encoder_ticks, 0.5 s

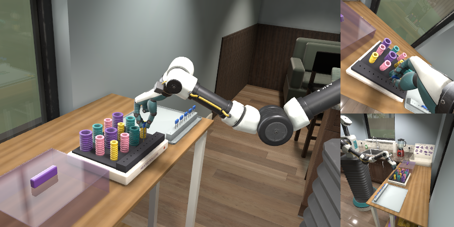R joints 44 0 71 -12 -80 18, 649 -261 150, 0 0 -100, 94 -33 0, 3, tips 15 38 124, 24 56 126, 6 57 125, -10 42 56, -22 42 51. Torso joints 459. Base. Camera 492 659 601, 8 -91 -40, -99 -12 7
2552,2043,2854,1910,1138,2249,3,15,38,124,24,56,126,6,57,125,-10,42,56,-22,42,51,459,0,0,2048

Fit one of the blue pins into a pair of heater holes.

2632,1929,2678,1796,1220,2329,0,17,53,119,22,49,122,6,50,122,-10,42,57,-22,42,51,459,0,0,2048
